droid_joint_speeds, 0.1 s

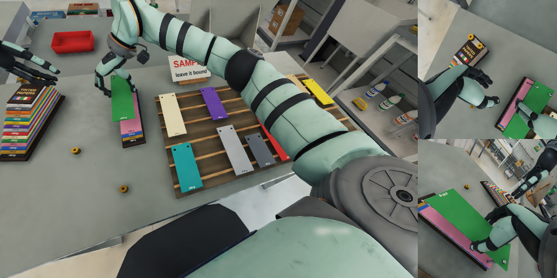R joints 92 28 -56 59 -104 86 116, 596 34 80, -6 0 -100, 7 100 0, 53, tips 15 3 104, 18 69 106, 3 68 105. L joints 130 51 -128 69 -57 77 -112, 621 161 148, -18 -70 -69, -33 -62 72, 30, tips 13 -18 104, 20 -60 106, 5 -61 105. Torso joints 177. Base. Head -26 49. Camera 172 -33 426, 42 -29 -86, -42 -90 9

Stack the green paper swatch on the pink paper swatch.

[-0.02, 0.02, 0.00, 0.04, -0.01, -0.01, 0.02, 0.52, 0.000, 0.000, 0.000, 0.000, 0.000, 0.000, 0.000, 0.000, 0.000, 0.00, 0.00, 0.00, 0.00, 0.00, 0.00, 0.00, 0.63, 0.000, 0.000, 0.000, 0.000, 0.000, 0.000, 0.000, 0.000, 0.000, 0.000, 0.000, 0.000, 0.00, 0.00, 0.00]
